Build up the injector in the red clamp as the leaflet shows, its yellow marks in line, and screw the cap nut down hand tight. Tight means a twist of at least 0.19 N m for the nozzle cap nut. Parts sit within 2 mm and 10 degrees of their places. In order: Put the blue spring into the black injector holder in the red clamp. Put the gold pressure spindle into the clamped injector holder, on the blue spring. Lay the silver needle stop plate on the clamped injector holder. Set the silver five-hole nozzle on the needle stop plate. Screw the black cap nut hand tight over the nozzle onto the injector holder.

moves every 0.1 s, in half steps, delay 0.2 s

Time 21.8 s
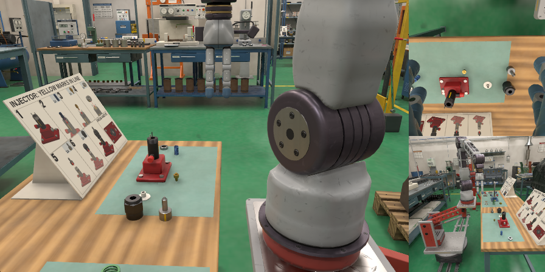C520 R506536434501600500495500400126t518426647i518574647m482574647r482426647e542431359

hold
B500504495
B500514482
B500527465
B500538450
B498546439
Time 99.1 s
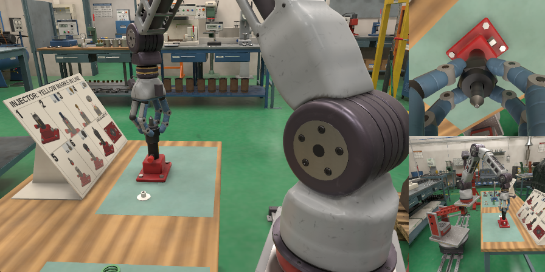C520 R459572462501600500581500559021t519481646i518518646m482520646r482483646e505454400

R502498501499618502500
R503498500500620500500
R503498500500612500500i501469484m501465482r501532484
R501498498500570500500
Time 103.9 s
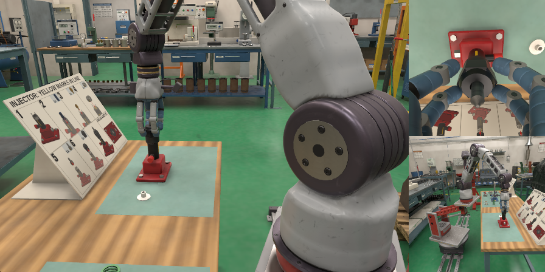C520 R459572462500600499493499400032t518476647i518524647m482524647r482475646e505454400

Rt500505500i500494500m500495500r500504500
R500500500500508500500t500501500i500499500m500495500r500504500
R500500500500548500500m500500499r500505500
R500500500500590500500t500510496i500485495m500487495r500512496
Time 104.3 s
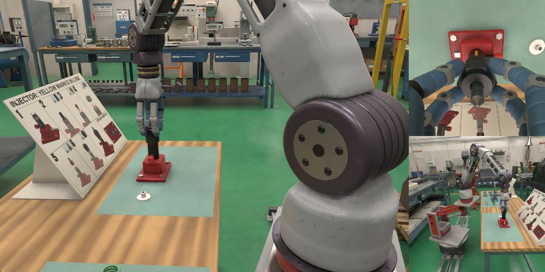C520 R459572462500600499491499400025t518479647i518520647m482521647r482479647e505454400

R500500500500610500500t500520492i500473488m500474489r500523490
R500500500499614502500t500521491i500471486m500471487r500525488
R500500500499614502500t500522490i500469485m500469486r500527487
R500500500500614500500t500524489i500467483m500467484r500530485
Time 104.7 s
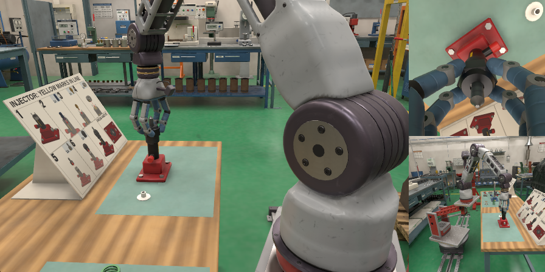C520 R459572462499600500426500433022t518480646i518518646m482520646r482482646e505454400

R500498500500614500500t500525488i500465481m500465482r500531484
R500498500499614502500
R500498500499614502500
R500498500499614502500
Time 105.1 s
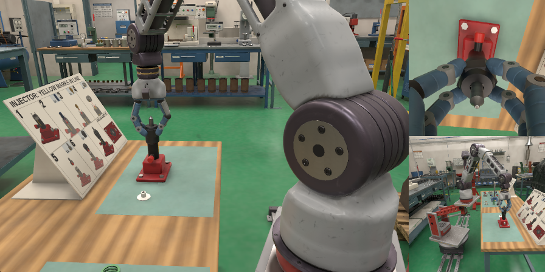C520 R459572462500600501401500512021t519481646i518518646m482519646r482482646e505454400

R500498500500614500500
R500498500500614500500
R500498500499614502500
R500498500499614502500
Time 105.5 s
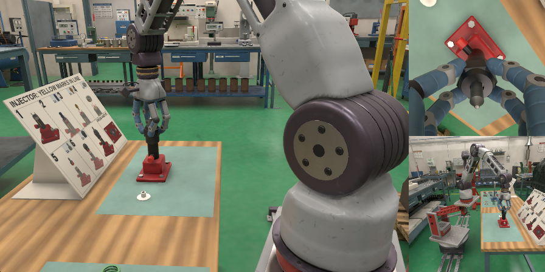C520 R459572462501600501443500582021t519481646i518518646m482519646r482482646e505454400

R500498500499614502500
R500498500499614502500
R500498500500614500500
R500498500500614500500
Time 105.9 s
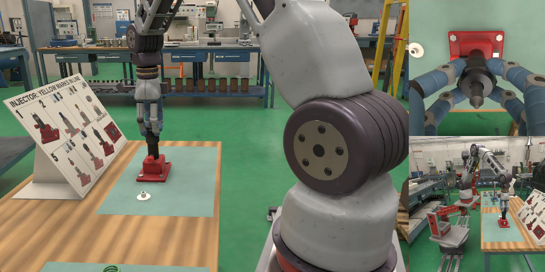C520 R459572462501600500525500597021t519481646i518518646m482519646r482482646e505454400

R500498500499614502500
R500498500499614502500
R500498500500614500500
R500498500500610500500
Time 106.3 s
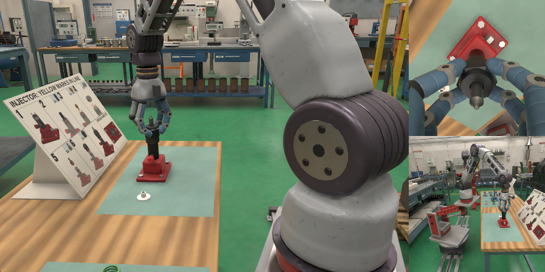C520 R459572462501600499593499536021t519481646i518518646m482519646r482482646e505455401

R500498500499590502500t499522490i501469484m501470485r501528486
R500498500500568503500t499524489i501467483m501468484r501530485
R500498500500548500500t499525489i501466482m501466483r501531484
R500498500500534500500i501466482m501466482r501531484
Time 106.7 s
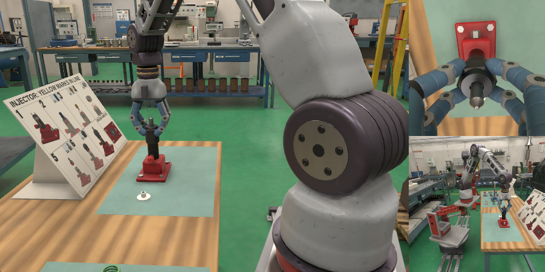C520 R459572462500600499598500480021t519480646i518517646m482519646r482482646e505454401

R500498500500520500500t500526488i501468483m501465482r501530485
hold
R501500498500508500500
hold
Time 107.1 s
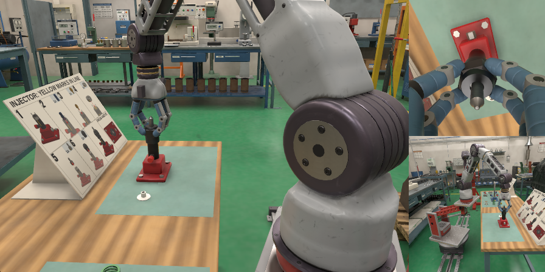C520 R459572462500600499595500468021t517479647i518517646m482521646r482483645e505455401

Rt501521492i501475489m501472488r501523490
Rt500507498i500491497m500490497r500508497
Rt500499500i500501500m500500501r500500501
Rm500501500r500499500
R500496500
R500482500t500500499i500500499m500500499r500500499
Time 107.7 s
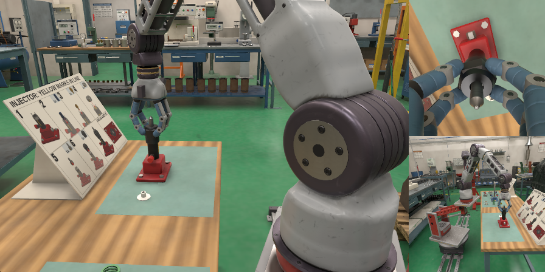C520 R459572462500600499594500467026t518477647i518519647m482523647r482481646e505454400

R500460500t500498499i500502499m500502499r500498499
R501436498t500495499i500508499m500506499r500493499
R505420494t500492500i500512500m500510500r500489500
R520412477t501490500i500513500m500511500r500487501
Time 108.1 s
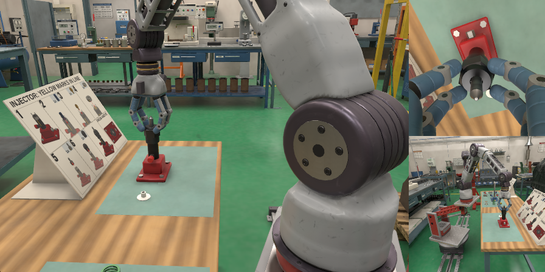C520 R459566462500600499594500465030t518475646i518520646m482524646r482479646e507452398

R535412457t501490500i500512500m500511500r500488501
R545428444500500500500t501489500i500512500m500511500r500488500
R543454443t500489500i500512500m500512500r500488500
R535480454t500489500i500512500m500512500r500488500
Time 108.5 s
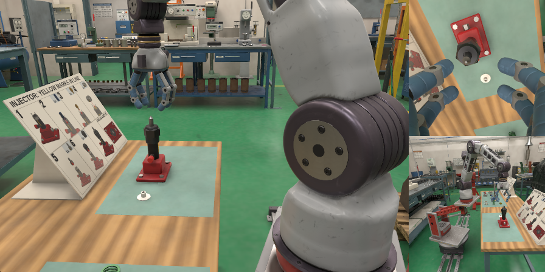C520 R464548455500600500594500465056t518463646i518535646m482536646r482465646e516442385

R524496468t500489500i500512500m500512500r500488500
R513504482t500493500r500491500
R505506494500500500500m500504500
hold
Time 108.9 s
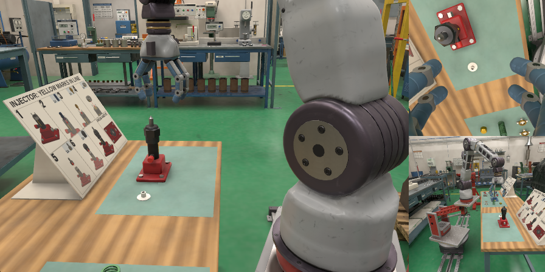C520 R471544446500600500594500465084t519449647i518550646m482551646r482451647e522438378

hold
hold
hold
hold
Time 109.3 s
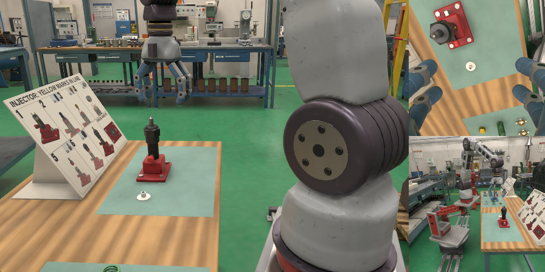C520 R471545445500600500594500465089t519447647i518552646m482553646r482447647e522438378

hold
hold
hold
hold
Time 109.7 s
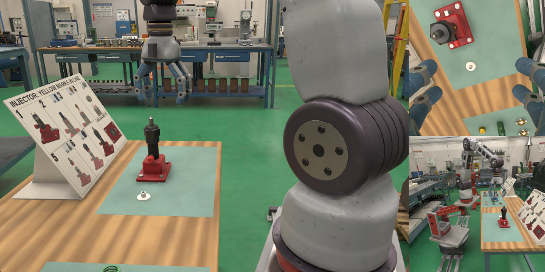C520 R471545446500600500594500465089t519447647i518552646m482553646r482447647e522438378

hold
hold
hold
hold
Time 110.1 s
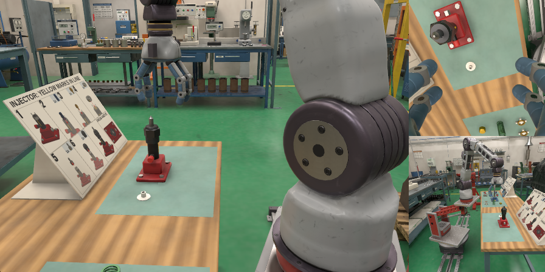C520 R471545446500600500594500465089t519447647i518552646m482553646r482447647e522438378

done
